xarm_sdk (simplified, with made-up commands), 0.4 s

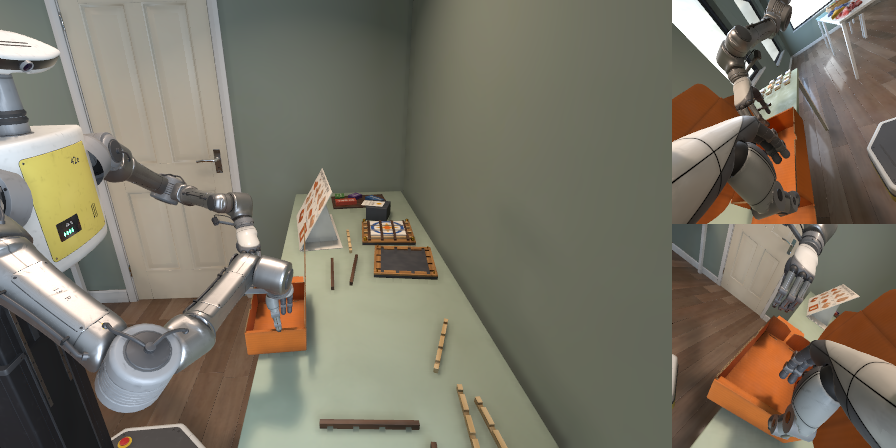R 549 35 882, 0 -1 -100, 3 100 -1, 55, tips 13 19 134, 25 90 136, 7 92 135, -12 92 131. L 442 257 912, 2 -6 -100, -35 94 -6, 48, tips 13 -19 134, 25 -83 136, 7 -83 135, -11 -83 132. Base. Camera 651 -824 1524, 7 92 -39, 100 -9 -2
right.set_servo_cartesian([549.0, 35.3, 881.9, -179.7, -0.2, 178.2])
right.set_gripper_position(452)
right.move_thumb(13.4, 19.4, 134.3)
right.move_index(24.8, 89.9, 135.5)
right.move_middle(6.5, 91.6, 135.1)
right.move_ring(-11.6, 91.7, 131.2)
left.set_servo_cartesian([441.8, 256.7, 912.1, -176.3, -0.2, -159.7])
left.set_gripper_position(392)
left.move_thumb(13.4, -18.8, 133.7)
left.move_index(24.5, -82.6, 135.6)
left.move_middle(6.7, -83.0, 135.1)
left.move_ring(-11.2, -83.4, 131.7)
base.move(0.0, 0.0, 0.0)

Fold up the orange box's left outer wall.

right.set_servo_cartesian([546.4, 95.8, 862.0, -179.6, -0.2, 178.2])
right.set_gripper_position(426)
right.move_thumb(13.3, 18.8, 134.3)
right.move_index(24.7, 86.3, 135.5)
right.move_middle(6.5, 88.3, 135.1)
right.move_ring(-11.1, 88.0, 131.3)
left.set_servo_cartesian([399.2, 358.1, 888.8, -179.1, 0.0, -147.4])
left.set_gripper_position(391)
left.move_thumb(13.5, -18.3, 133.7)
left.move_index(24.6, -82.3, 135.7)
left.move_middle(6.7, -82.8, 135.0)
left.move_ring(-11.2, -83.3, 131.7)
base.move(0.1, 0.1, 0.0)
